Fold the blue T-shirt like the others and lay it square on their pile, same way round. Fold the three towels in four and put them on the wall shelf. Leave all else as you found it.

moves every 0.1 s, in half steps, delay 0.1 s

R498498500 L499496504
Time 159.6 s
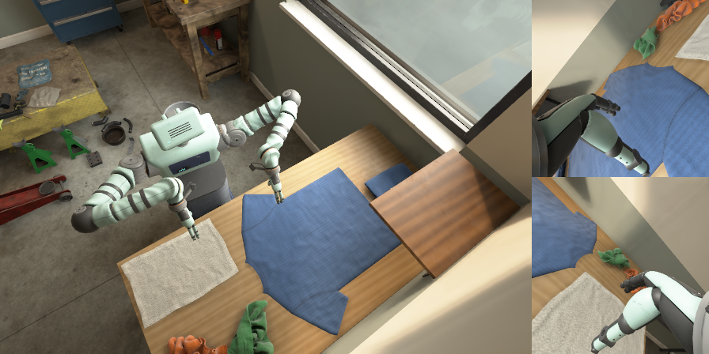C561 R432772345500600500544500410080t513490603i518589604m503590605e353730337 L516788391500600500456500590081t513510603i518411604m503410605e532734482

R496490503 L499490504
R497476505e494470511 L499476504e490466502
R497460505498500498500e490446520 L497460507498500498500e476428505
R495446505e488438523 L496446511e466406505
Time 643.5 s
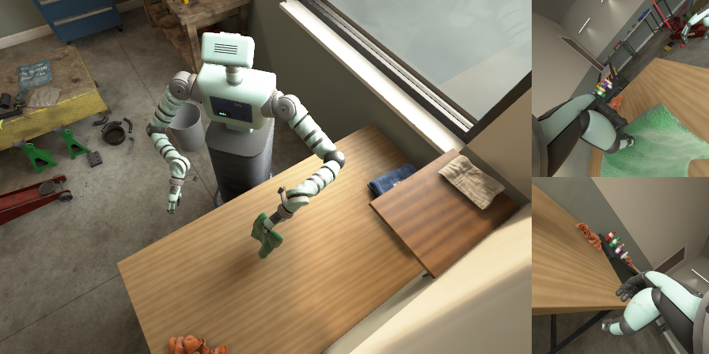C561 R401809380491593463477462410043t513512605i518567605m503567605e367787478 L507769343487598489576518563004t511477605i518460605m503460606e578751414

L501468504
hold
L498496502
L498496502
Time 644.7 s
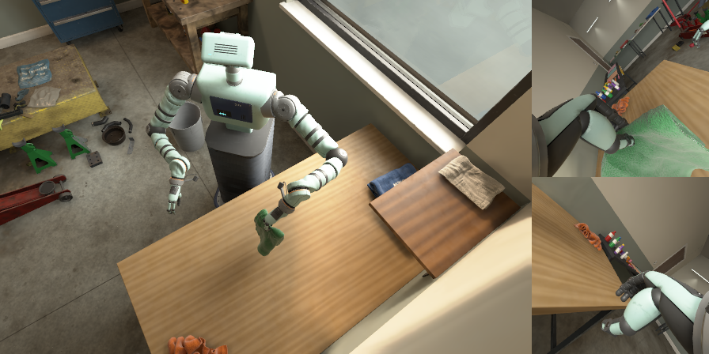C561 R401809380491593463477462410043t513512605i518567605m503567605e367787478 L507763343485598486573521565004t511477605i518460605m503460606e580747414

R498466502e558512525 L501464504e507446505
R499452504498500500500e567500527 L501450504e505432505
R501446504e570492520 L501444504e503432504
R500448502e562486514 L499450504e501440504
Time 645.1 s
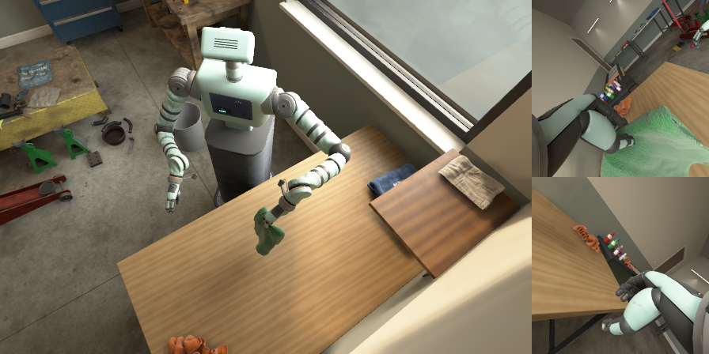C561 R401803380491593463478462410043t513512605i518567605m503567605e377789482 L507756343485598486573521565004t511477605i518460605m503460606e581737414

R498458500e551478510 L498460502e498450502
R498464500e549476510 L498464500e498454502
R498468502e553476511 L498466500e498456502
R498478502e553478511 L498478502e499464504
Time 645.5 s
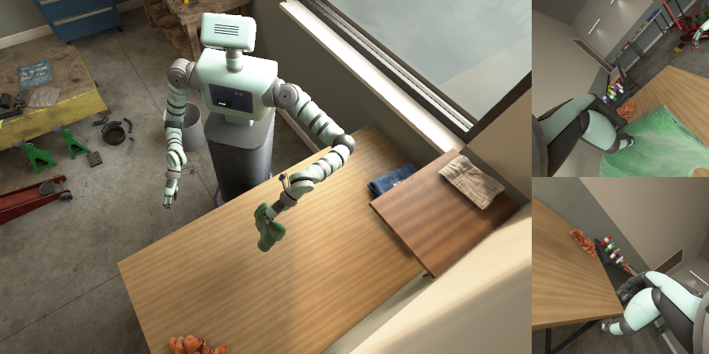C561 R401793380491593463478462410043t513512605i518567605m503567605e390785484 L508746343485598486573521565004t511477605i518460605m503460606e581725415

R499494504e542492508 Le500482502
L498498502
hold
R498494500500500500500
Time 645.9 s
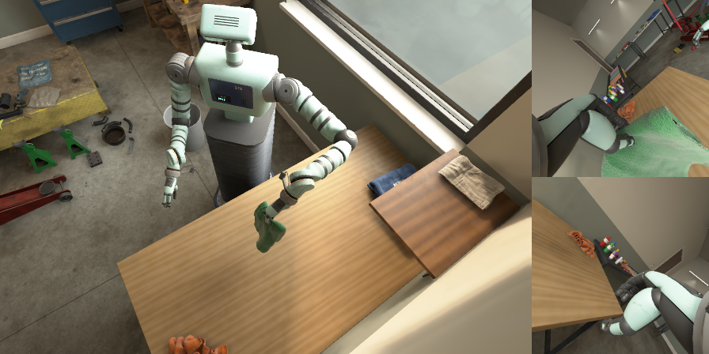C561 R401791380491593463478462410043t513512605i518567605m503567605e398783487 L508744343485598486573521565004t511477605i518460605m503460606e581720415

hold
hold
B497503496
B489509487
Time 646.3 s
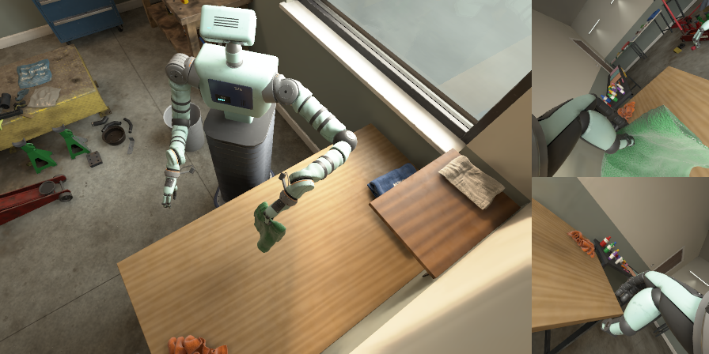C561 R401791380491593463478462410043t513512605i518567605m503567605e398783486 L507744343485598486573520565004t511477605i518460605m503460606e581720415

R503494504 B480517475
B471526464
B464533455
B459537448
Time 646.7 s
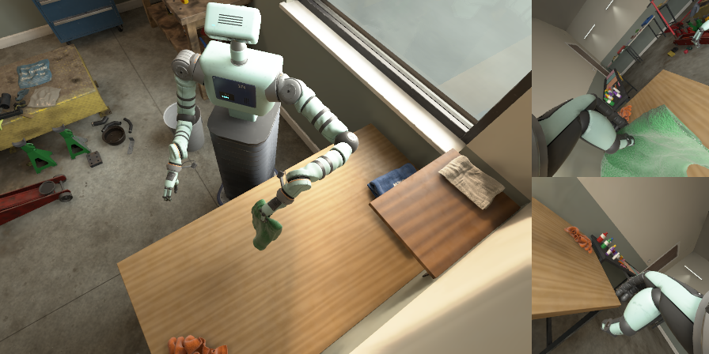C561 R401791391489593464471462412043t513512605i518567605m503567605e407783498 L504744346485598487577520560004t511477605i518460605m503460606e585720414

B456541443
B454543441
B454542442
B457540445
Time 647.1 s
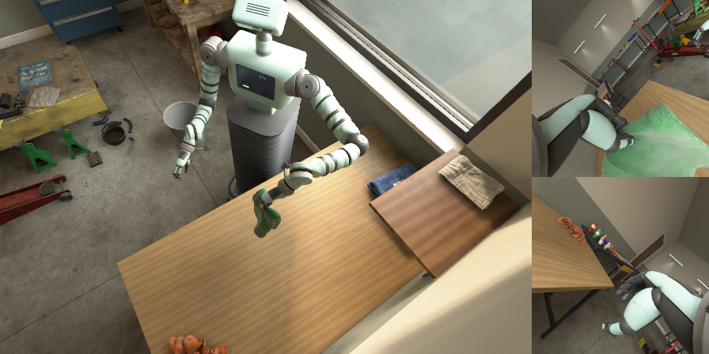C561 R409790419482592466457462418043t513512605i518567605m503567605e431783522 L503743357482598490586521546004t512477605i518460605m503460606e592720409

B462535451
B468529458
B475523468
B483515479
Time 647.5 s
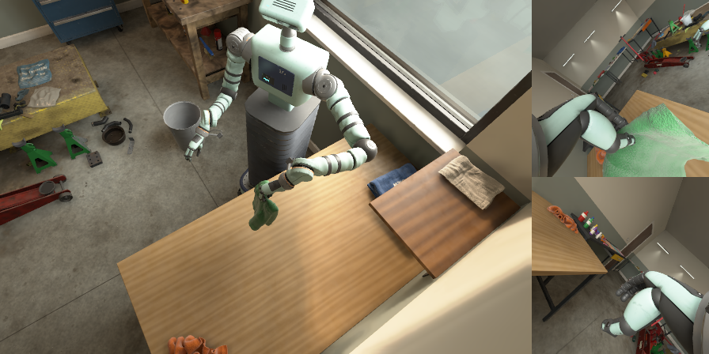C561 R420790441477592469445462426043t513512605i518567605m503567605e456783540 L504744366480598493592521532004t513477605i518460605m503461606e598720404

B492506491
hold
hold
hold
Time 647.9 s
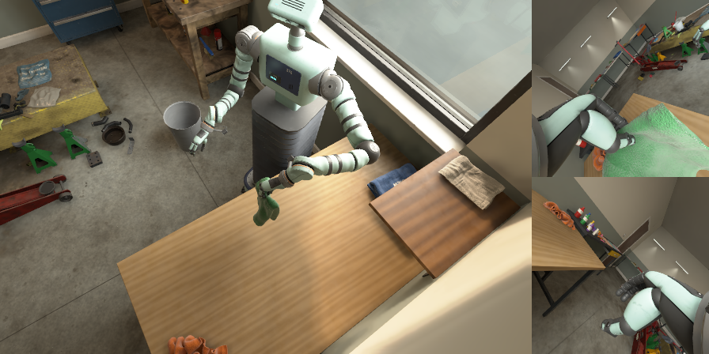C561 R422790447476592470442462428043t513512605i518567605m503567605e463783544 L503744369480598494593521529004t513477605i518460605m503461606e599720403

hold
hold
hold
hold
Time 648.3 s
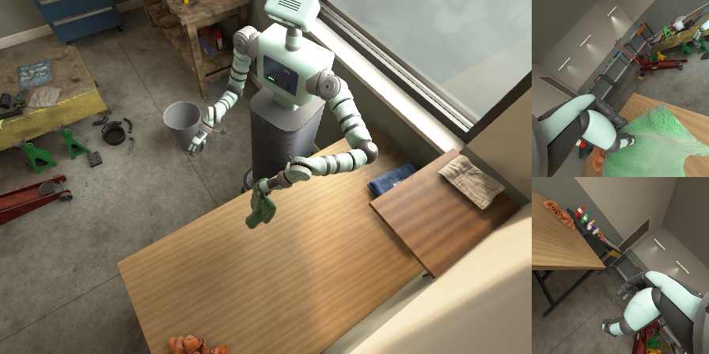C561 R422791446476593470442462428043t513512605i518567605m503567605e463783544 L502744368480598494594521529004t513477605i518460605m503461606e600720403

hold
hold
hold
hold
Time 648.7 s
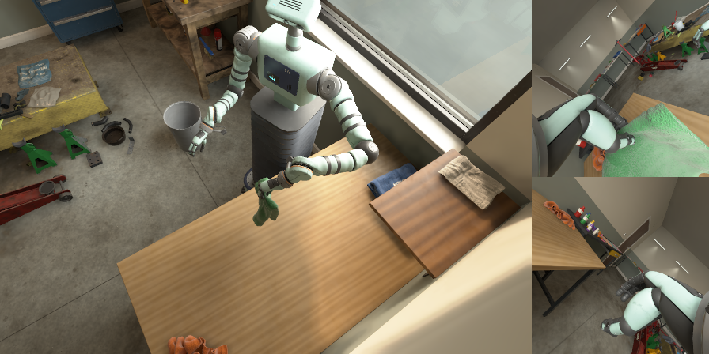C561 R422791446476593470442462428043t513512605i518567605m503567605e463783544 L502744368480598494593521529004t513477605i518460605m503461606e600720403

hold
hold
hold
hold
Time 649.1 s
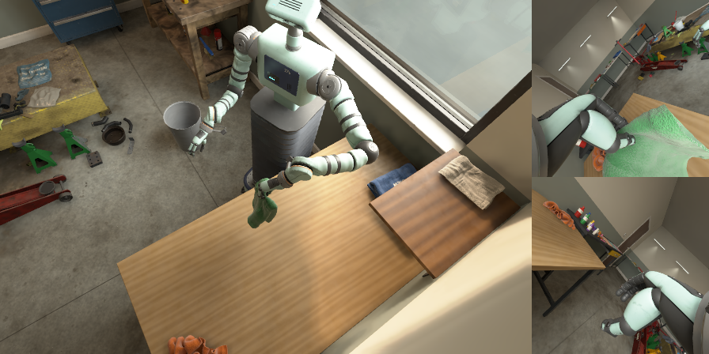C561 R422790446476593470442462428043t513512605i518567605m503567605e463783544 L503744368480598494593521529004t513477605i518460605m503461606e600720403

hold
hold
hold
Le496510501
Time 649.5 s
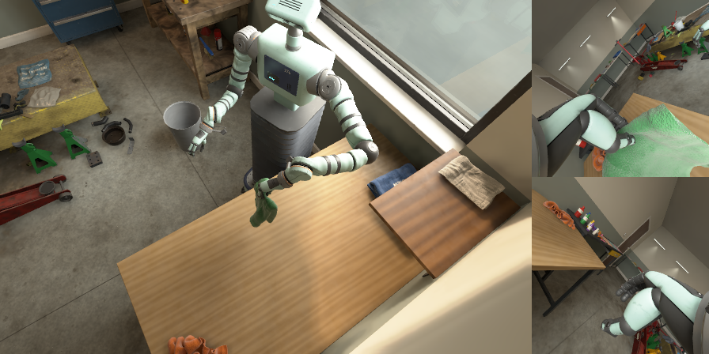C561 R422791446476593470442462428043t513512605i518567605m503567605e463783544 L502744368480598494593521529004t513477605i518460605m503461606e600720403

Le492524502
L503496504e490532502
L526484505498492502500e519514510
L552468506495484505500
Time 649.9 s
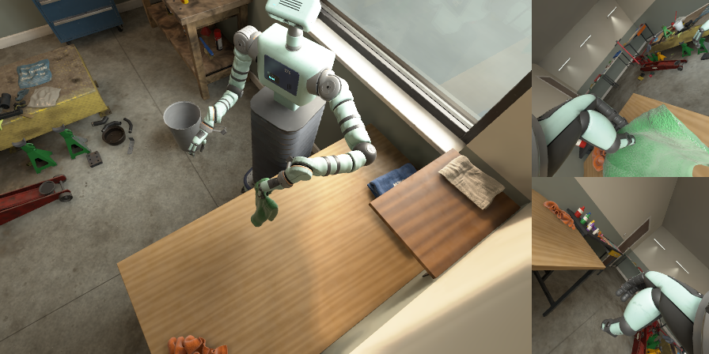C561 R422791446476593470442462428043t513512605i518567605m503567605e463783544 L503744368480598494593521529004t513477605i518460605m503461606e599724403

L567458509493480507500
L571458510494480509500
L571458510494480509500
L569460508493480507500
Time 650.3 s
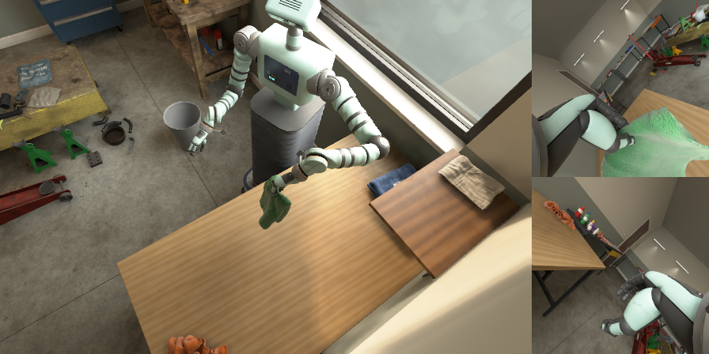C561 R422791447476593470442462428043t513512605i518567605m503567605e463783544 L516736369476596487587527541004t512476605i518460605m503460606e613718409

L567460509495480507500
L565458509495480507500e558446553
L563458509493480507500e549474551
L565460509493480507500e542520546
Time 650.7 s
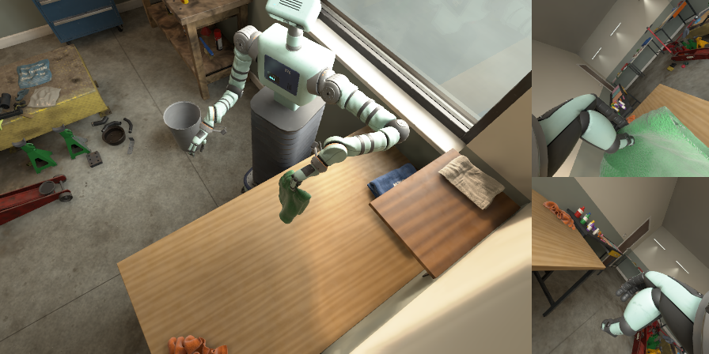C561 R422791446476593470442462428043t513512605i518567605m503567605e463783544 L531728369473594479578534552004t511476605i518460605m503460607e628706420

L569458508493480507500
L571460508493478507500
L571458508493478507500
L571458508495478507500
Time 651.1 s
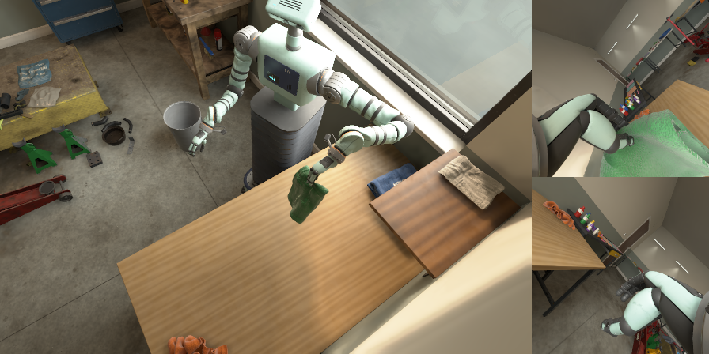C561 R422791446476593470442462428043t513512605i518567605m503567605e463783544 L546719370471591470567542561004t510476605i518460605m503460607e636713429

L571460508495478507500
L569462508493478507500
L571466506493478507500
L574472503493478506500t506470488
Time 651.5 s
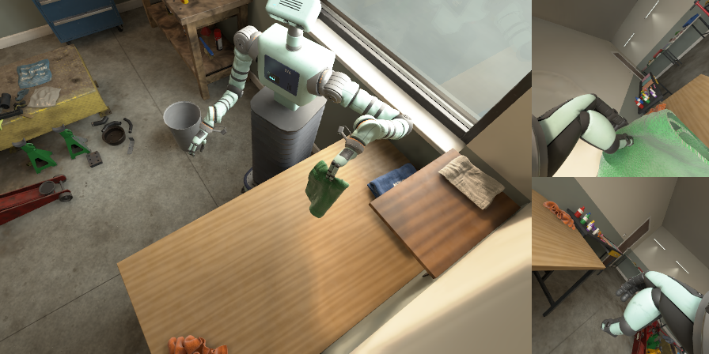C561 R422790446476593470442462428043t513512605i518567605m503567605e463783544 L561711371471587461554548569004t510476604i518460605m503459607e641721437

L576478501492478502500
L578482500492478502500
L578484500492478502500
L576484501492480502500
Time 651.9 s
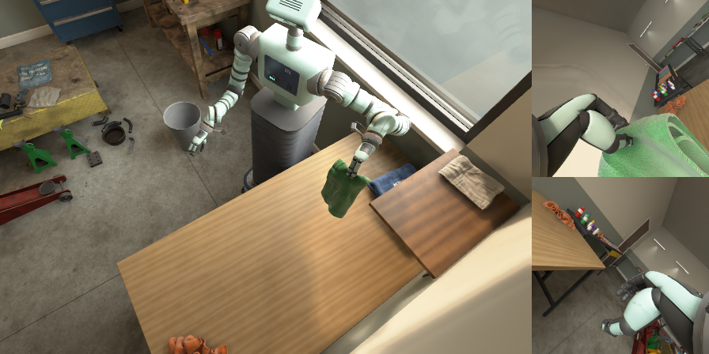C561 R422790446476593470442462428043t513512605i518567605m503567605e463783544 L578706371475584452540554574004t509475604i518460605m503459607e643727444

L576482501492480502500e509520533
L576482501491478504500e506516531
L574482501490478502500
L574482501492478502500
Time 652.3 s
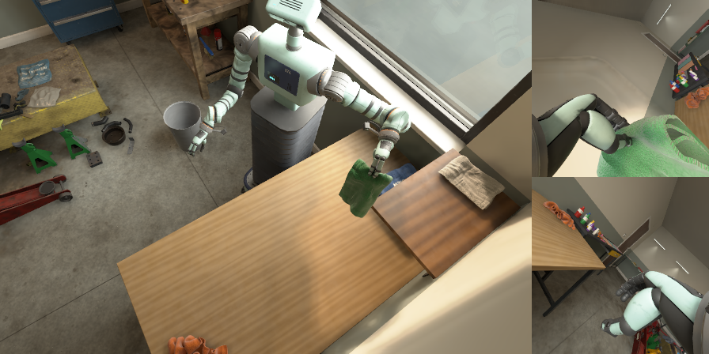C561 R422790447476593470442462428043t513512605i518567605m503567605e463783544 L595702370482580444527559576004t508475604i518460605m503458608e645732451

L574482501492478502500
L574482501492478502500
L574482501492478502500
L574482501490480502500
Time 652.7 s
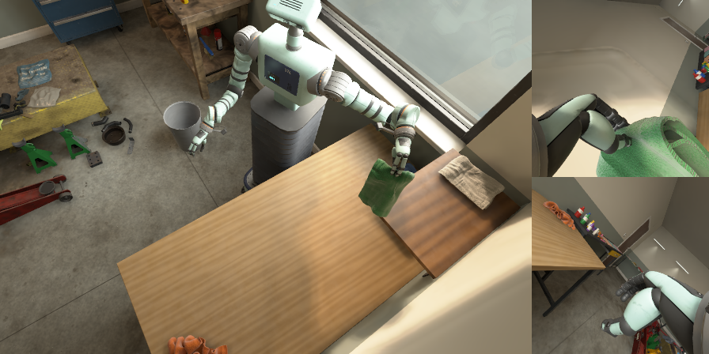C561 R422790447476593470442462428043t513512605i518567605m503567605e463783544 L612699369490577437514564575003t507475604i518460605m503458608e645735456

L574482501490480502500
L571484500492478502500
L573488497494478499500
L573494495494480499500
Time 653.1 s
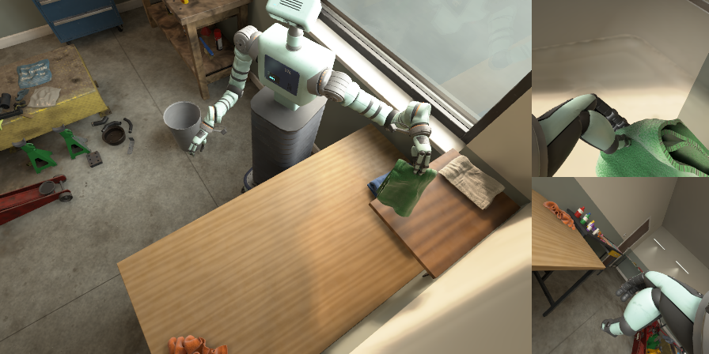C561 R422790447476593470442462428043t513512605i518567605m503567605e463783544 L630696369499573431501569573003t506475604i518460605m503457608e645738458

L572498493494482499500
L574500493496480499500e492512491
L574498493496480499500
L574498493493480497500
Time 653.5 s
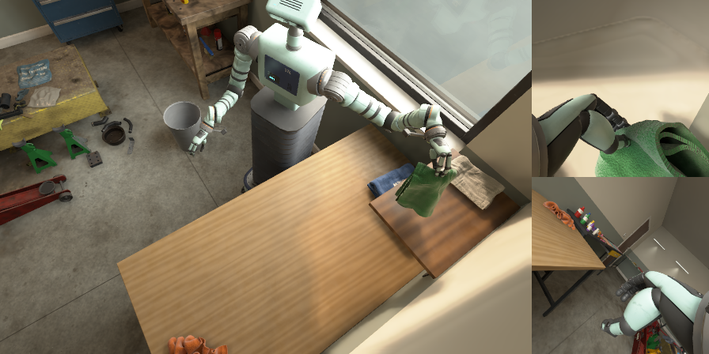C561 R422790447476593470442462428043t513512605i518567605m503567605e463783544 L647696366509570429491571570003t506475604i518461605m503457608e644740457

L572498493493480497500
L572498493496482499500
L572498493496482499500
L574498493495480497500
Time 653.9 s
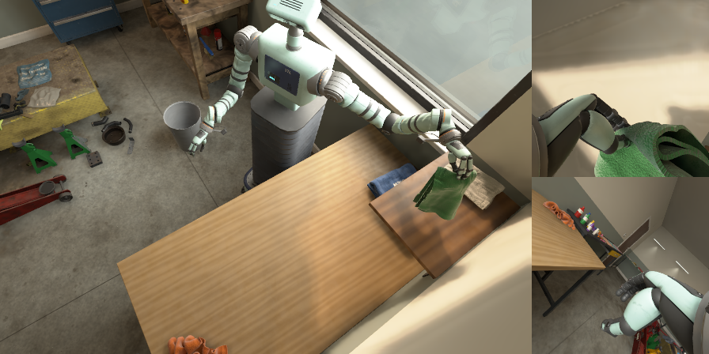C561 R422790447476593470442462428043t513512605i518567605m503567605e463783544 L664696364520567429482574565003t505474604i518461605m503457608e643740455

L574498493495480497500
L570496494496480499500
L546496497496486499500
hold
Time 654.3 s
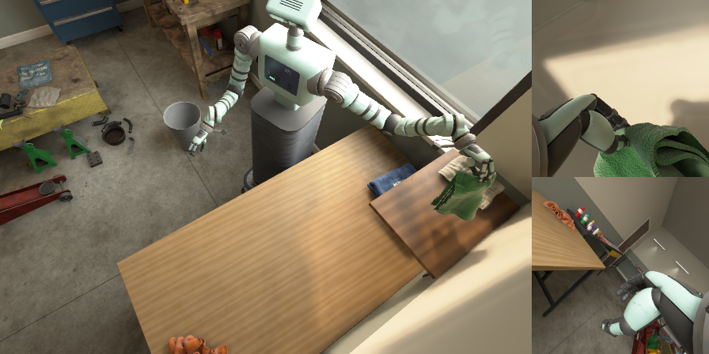C561 R422790447476593470442462428043t513512605i518567605m503567605e463783544 L681697362530565431474576560002t504474604i518461604m503457608e643739452

L498494500
hold
hold
L498496502
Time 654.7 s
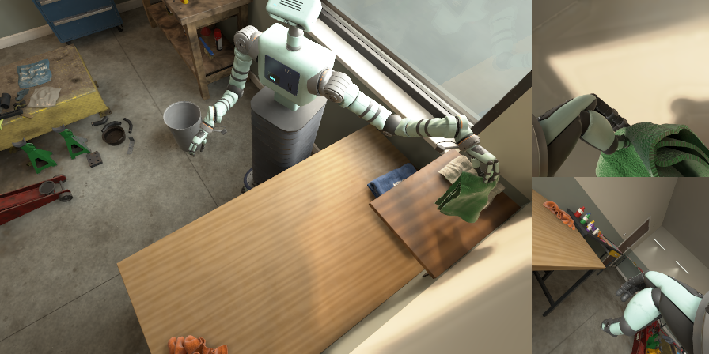C561 R422790447476593470442462428043t513512605i518567605m503567605e463783544 L683696362532564431473576558002t504474604i518461604m503457608e643738452

hold
hold
hold
hold
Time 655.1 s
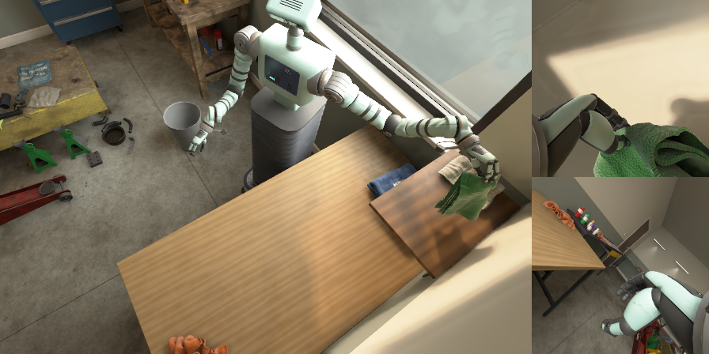C561 R422790447476593470442462428043t513512605i518567605m503567605e463783544 L684696362532564431473577558002t504474604i518461604m503457608e643738452

hold
hold
hold
hold
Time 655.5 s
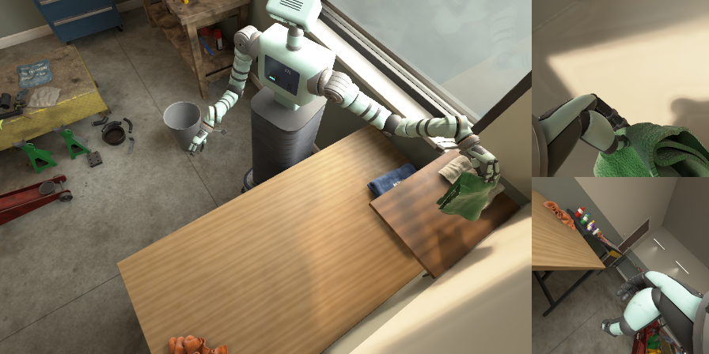C561 R422790447476593470442462428043t513512605i518567605m503567605e463783544 L683696362532564431473577558002t504474604i518461604m503457608e643738452

hold
hold
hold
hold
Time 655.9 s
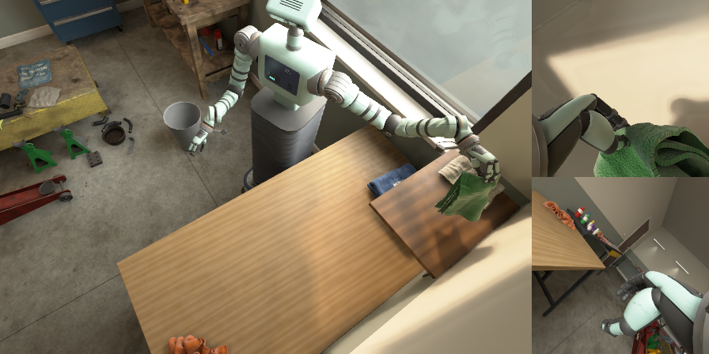C561 R422790447476593470442462428043t513512605i518567605m503567605e463783544 L683696362532564431473577558002t504474604i518461604m503457608e643738452

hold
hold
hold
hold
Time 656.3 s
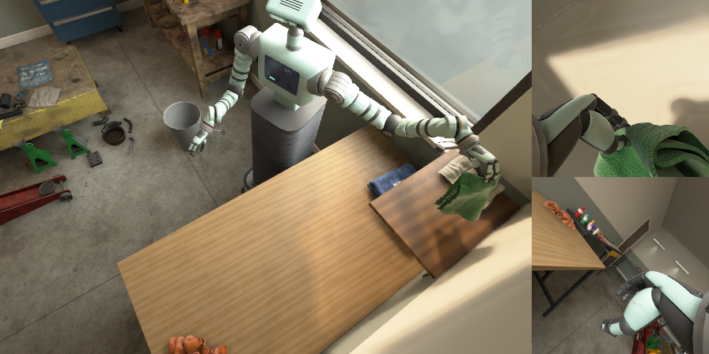C561 R422790447476593470442462428043t513512605i518567605m503567605e463783544 L683696362532564431473577558002t504474604i518461604m503457608e643738452

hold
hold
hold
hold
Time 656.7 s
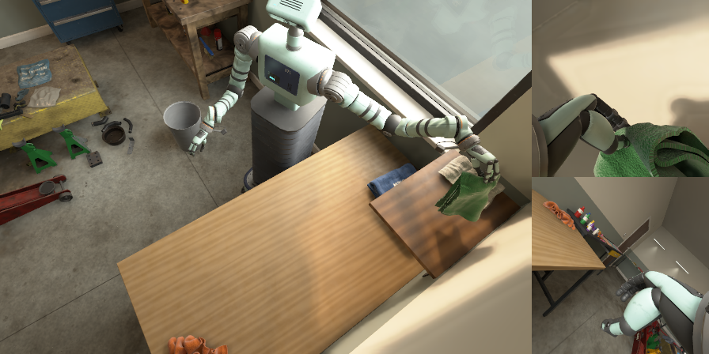C561 R422790447476593470442462428043t513512605i518567605m503567605e463783544 L683696362532564431473577558002t504474604i518461604m503457608e643738452

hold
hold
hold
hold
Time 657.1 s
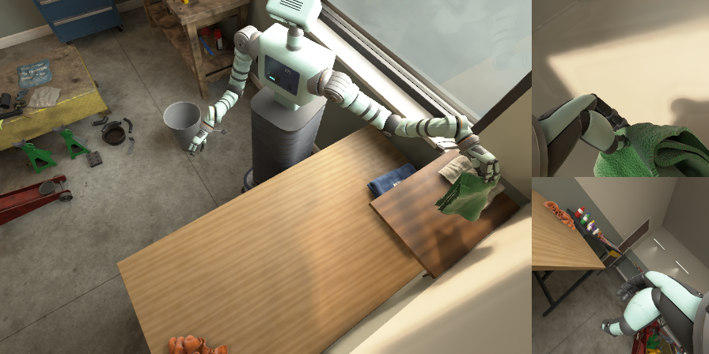C561 R422790447476593470442462428043t513512605i518567605m503567605e463783544 L683696362532564431473577558002t504474604i518461604m503457608e643738452

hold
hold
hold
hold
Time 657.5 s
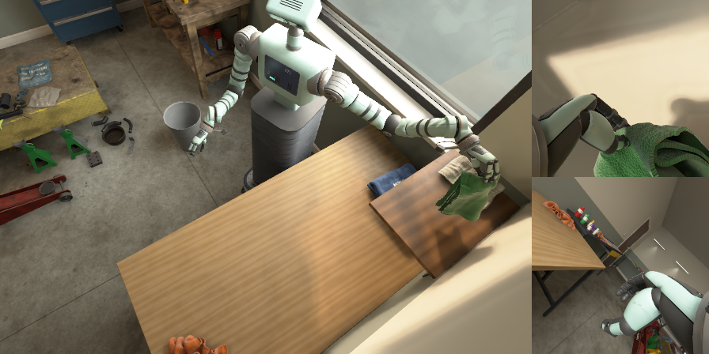C561 R422790447476593470442462428043t513512605i518567605m503567605e463783544 L683696362532564431473577558002t504474604i518461604m503457608e643738452

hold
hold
L512500487500498500500
L526504470500494500500
L533506464500494500500
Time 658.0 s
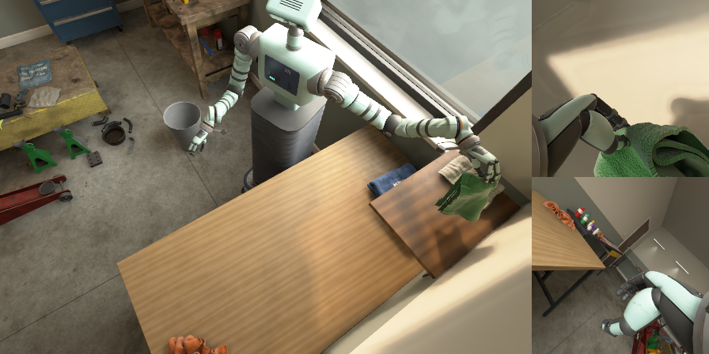C561 R422790447476593470442462428043t513512605i518567605m503567605e463783544 L685697360532565431473576558002t504474604i518461604m503457608e643738451

L532506465500494498500
L532506465500494498500
L532506465498494500500
L532504467498494500500
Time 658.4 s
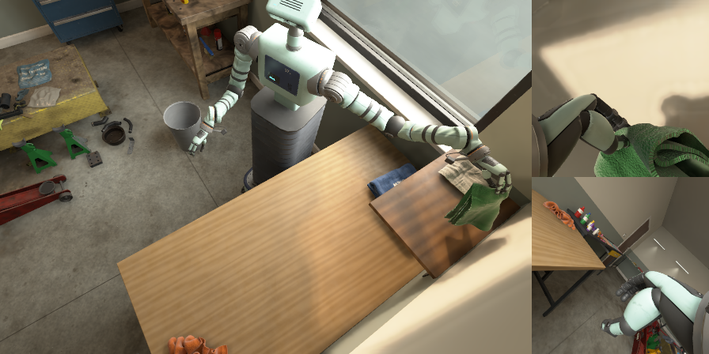C561 R422790446476593470442462428043t513512605i518567605m503567605e463783544 L692699352536565433470576557002t504474604i518462604m503457608e642733445

L530504467500494498500
L525508474t511471489
L518514480
L515516485
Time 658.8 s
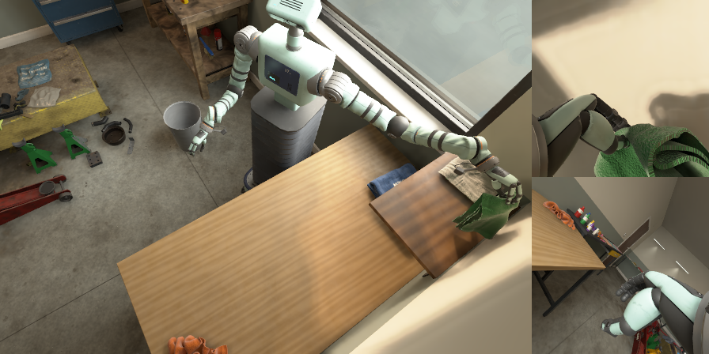C561 R422790447476593470442462428043t513512605i518567605m503567605e463783544 L699701344538564434469577556002t504474604i518462604m503457608e641727440

L510514488
L502514500
L494514511
L490514519
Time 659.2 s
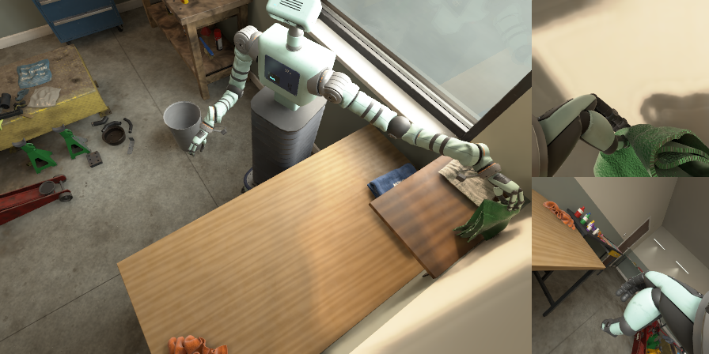C561 R422790446476593470442462428043t513512605i518567605m503567605e463783544 L702706341538564434468577556002t504474604i518462604m503457608e641726438

L486514521
L486514521
L488514521
L488514523
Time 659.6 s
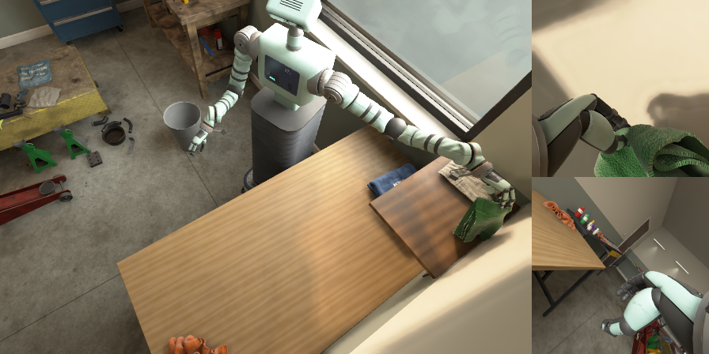C561 R422790447476593470442462428043t513512605i518567605m503567605e463783544 L699710345538564433468577556002t504474604i518462604m503457608e640733442

L486514523
L484516524498500500500
L485516526
L485514526498500498500
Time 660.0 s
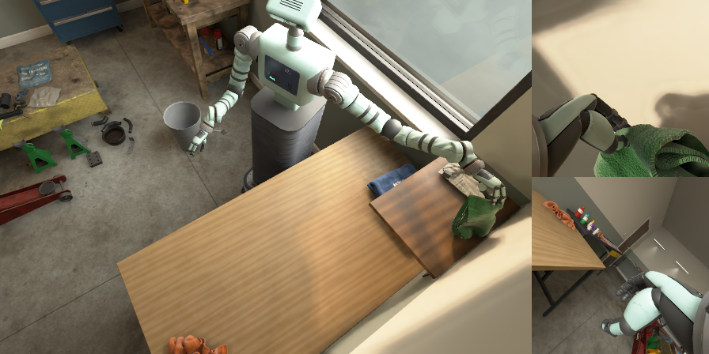C561 R422790447476593470442462428043t513512605i518567605m503567605e463783544 L697714350538564433468577556002t504474604i518462604m503457608e640740446

L483516526498500498500
L483516526496500499500
L485516526
L485518526498500498500
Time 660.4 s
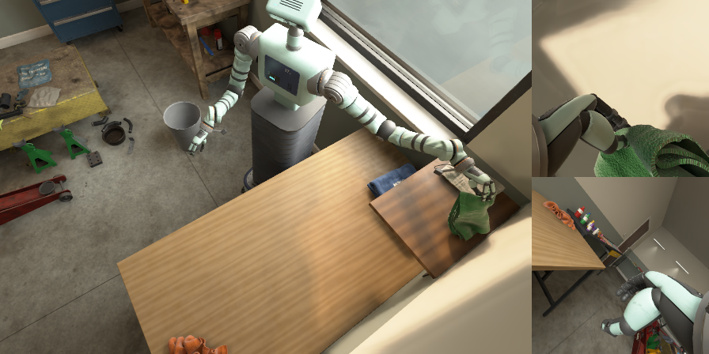C561 R422790447476593470442462428043t513512605i518567605m503567605e463783544 L694718355539562432469578554002t504474604i518462604m503457608e638747451

L483522526
L483522526498500498500
L483522528
L483522528
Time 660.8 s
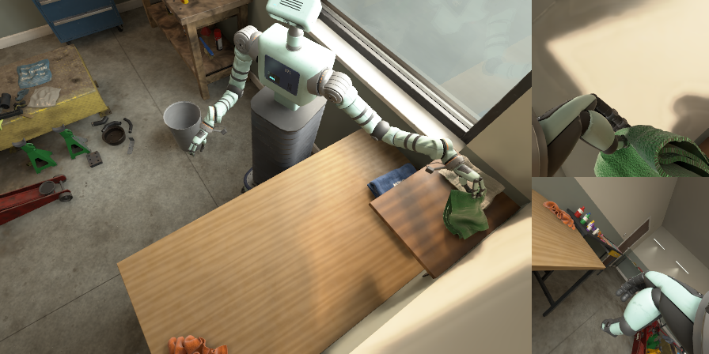C561 R422790447476593470442462428043t513512605i518567605m503567605e463783544 L690724361540561431470580552002t504474603i518462604m503457608e635754456

L485522526498500498500
L485522526
L483522526
L483522526
